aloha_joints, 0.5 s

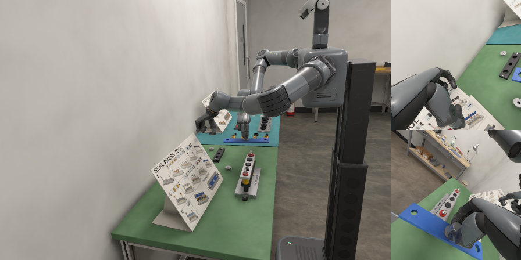R joints 77 65 -104 131 71 -24 -3, 396 -29 204, 0 0 -100, 4 100 0, 14, tips 17 31 123, 25 62 125, 6 61 124, -14 42 57. L joints 51 67 -67 118 44 -52 51, 579 140 264, 0 1 -100, -92 39 0, 23, tips 17 -19 108, 26 -74 109, 6 -44 75, -13 -41 67. Torso joints 872. Base. Camera 262 1330 721, 28 -90 -33, -96 -27 -10
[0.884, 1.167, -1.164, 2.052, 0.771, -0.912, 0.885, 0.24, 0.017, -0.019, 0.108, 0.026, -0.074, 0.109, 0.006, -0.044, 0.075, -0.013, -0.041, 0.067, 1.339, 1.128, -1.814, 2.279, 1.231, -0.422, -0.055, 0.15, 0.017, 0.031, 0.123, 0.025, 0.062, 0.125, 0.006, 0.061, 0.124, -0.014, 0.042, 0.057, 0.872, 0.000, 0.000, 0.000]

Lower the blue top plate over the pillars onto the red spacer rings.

[0.883, 1.167, -1.164, 2.053, 0.770, -0.912, 0.885, 0.24, 0.017, -0.018, 0.108, 0.027, -0.074, 0.109, 0.006, -0.044, 0.074, -0.013, -0.041, 0.066, 1.063, 1.090, -1.619, 2.340, 0.640, -0.654, 0.615, 0.00, 0.020, 0.058, 0.112, 0.024, 0.046, 0.119, 0.006, 0.048, 0.118, -0.013, 0.041, 0.057, 0.872, 0.000, 0.000, 0.000]
